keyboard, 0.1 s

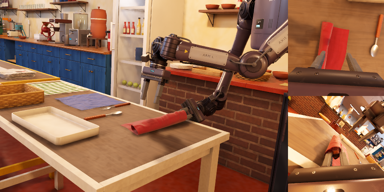R 164 333 1119, -71 2 -70, -50 -72 48, 18. L 36 255 1071, -19 97 -18, -70 0 71, 61. Base. Camera 362, 1 22 97, 100 -5 0

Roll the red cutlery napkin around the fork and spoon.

R> a1 k3 l2 x8
